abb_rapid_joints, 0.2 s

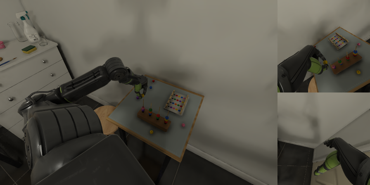R joints 92 60 -58 114 -105 97 -132, 465 -265 394, 0 0 -100, 100 0 0, 96, tips 15 -12 123, 21 106 124, 4 106 125, -13 107 122, -28 104 102. L joints -28 57 33 130 54 -74 36, 361 401 165, 4 -15 -99, -97 -25 0, 5, tips 16 -33 124, 15 -61 125, 6 -45 63, -10 -43 56, -22 -42 50. Torso joints 444. Base. Head 51 46. Camera 72 64 635, 43 55 -72, 78 -62 0
T_ROB_R: MoveAbsJ [92.0,60.1,-58.1,114.1,-104.9,97.3,-131.7], vmax, fine, tool0;
T_ROB_R: g_MoveTo 96.0;
T_ROB_R: Set_thumb [14.9,-12.0,123.1];
T_ROB_R: Set_index [21.1,105.6,124.2];
T_ROB_R: Set_middle [4.0,106.3,125.3];
T_ROB_R: Set_ring [-12.5,106.7,121.6];
T_ROB_R: Set_little [-28.1,104.4,102.2];
T_ROB_L: MoveAbsJ [-27.6,56.6,33.2,130.0,53.5,-73.8,36.2], vmax, fine, tool0;
T_ROB_L: g_MoveTo 4.8;
T_ROB_L: Set_thumb [15.6,-33.4,124.2];
T_ROB_L: Set_index [15.4,-61.0,125.3];
T_ROB_L: Set_middle [6.4,-45.3,63.1];
T_ROB_L: Set_ring [-9.8,-43.4,55.7];
T_ROB_L: Set_little [-22.2,-41.6,50.5];
Set_torso [444.5];
Set_base [0.0,0.0,0.0];
Set_head [51.4,45.7];

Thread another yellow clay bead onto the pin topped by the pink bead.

T_ROB_L: MoveAbsJ [-27.2,56.6,31.8,130.4,52.6,-73.6,37.2], vmax, fine, tool0;
T_ROB_L: g_MoveTo 0.0;
T_ROB_L: Set_thumb [16.5,-42.4,121.2];
T_ROB_L: Set_index [17.0,-50.9,122.2];
T_ROB_L: Set_middle [6.3,-44.7,63.4];
T_ROB_L: Set_ring [-9.9,-43.5,55.5];
T_ROB_L: Set_little [-21.7,-41.6,50.9];
Set_base [-0.1,0.0,0.0];
Set_head [51.3,45.7];
